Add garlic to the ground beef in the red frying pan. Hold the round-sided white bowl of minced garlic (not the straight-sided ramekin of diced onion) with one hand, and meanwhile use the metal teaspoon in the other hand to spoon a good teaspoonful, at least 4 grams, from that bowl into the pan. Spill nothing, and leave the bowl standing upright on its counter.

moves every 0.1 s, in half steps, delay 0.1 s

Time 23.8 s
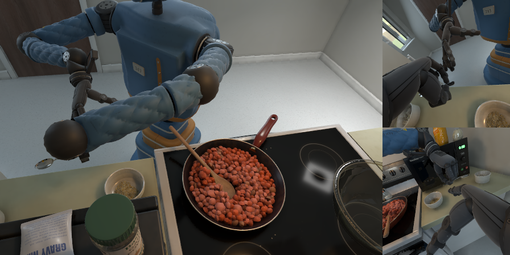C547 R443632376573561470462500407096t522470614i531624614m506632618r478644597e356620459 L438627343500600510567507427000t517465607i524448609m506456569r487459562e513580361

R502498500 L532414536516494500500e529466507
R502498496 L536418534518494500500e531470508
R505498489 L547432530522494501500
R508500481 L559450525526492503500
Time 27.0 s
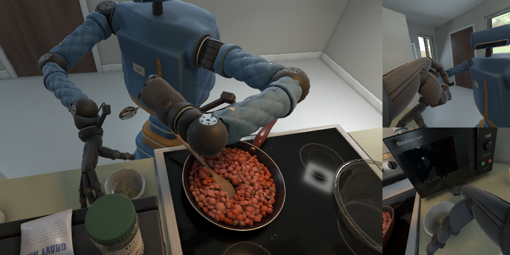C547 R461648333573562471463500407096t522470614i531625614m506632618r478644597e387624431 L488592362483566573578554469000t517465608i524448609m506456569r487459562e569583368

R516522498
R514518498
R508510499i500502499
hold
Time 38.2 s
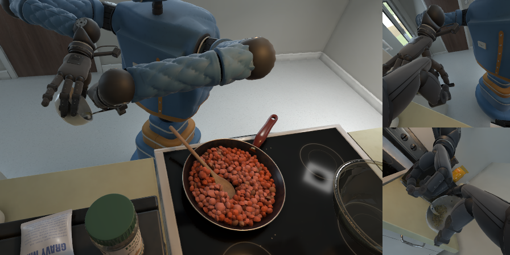C547 R431611367486587452509453412096t511486620i530610621m506607627r478644597e366579450 L456615371507597522576509436000t516465608i524449609m506456569r487459562e541565367

L502498496464510494500
L500498496464510496500
L501496494466510496500e491486509
L503496492466512496500
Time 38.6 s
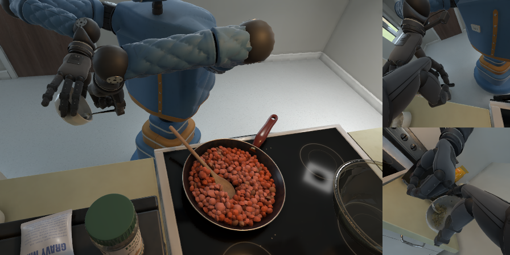C547 R431611367486587452509453412096t511486620i530610621m506607627r478644597e366579450 L456615369511599495571488431000t516465608i524449609m506456569r487459562e539558371

L501498492466512496500
L501496494466512496500e491484511
L501494494466512496500e493492505
L501496492466512496500
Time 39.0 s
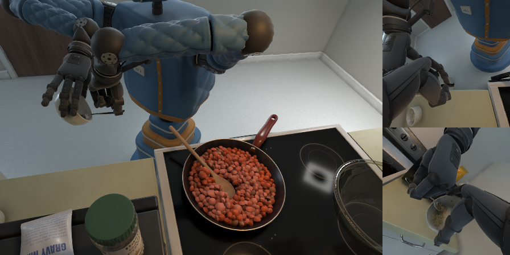C547 R431611367486587452509453412096t511486620i530610621m506607627r478644597e366579450 L457614365512594469564468430000t516465608i524449609m506456569r487459562e538554373

L501496492468512498500
L502494498476510499500
L501494506484508498500e498498502
L502496514494504499500
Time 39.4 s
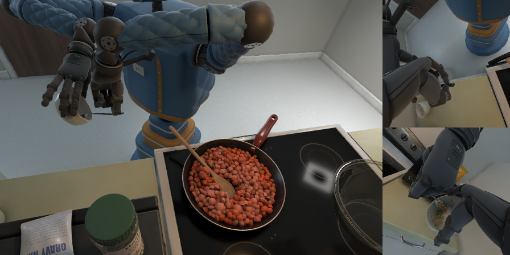C547 R431611367486587452509453412096t511486620i530610621m506607627r478644597e366579450 L457614363511585449558453433000t516465608i524449609m506456569r487459562e538551376

L502496518506500503500e504516486
L502494518517498506500e509526479
L503496512527496507500
L501496510533496508500
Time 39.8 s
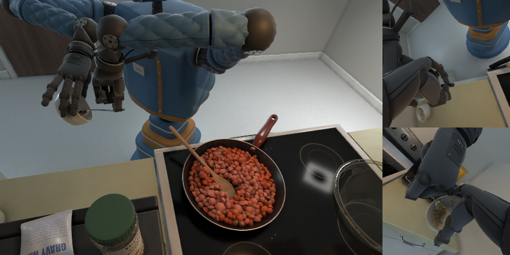C547 R431611367486587452509453412096t511486620i530610621m506607627r478644597e366579451 L457613367508589455559459430000t516465608i524449609m506456569r487459562e539554374

L501494510535496508500
L501494510535496508500
L501494510533496510500
L501494508533496510500
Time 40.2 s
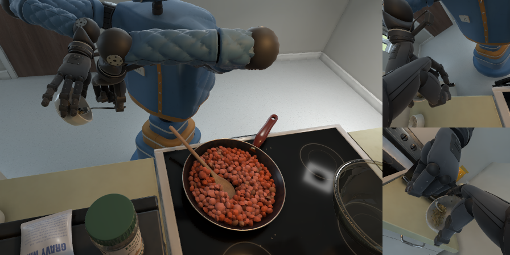C547 R431611367486587452509453412096t511486620i530610621m506607627r478644597e366579451 L457613369503598480563483424000t516465608i524449609m506456569r487459562e542561369

L505494509531496510500
L513496512521498509500
L520498516509498509500
L530500520497498510500
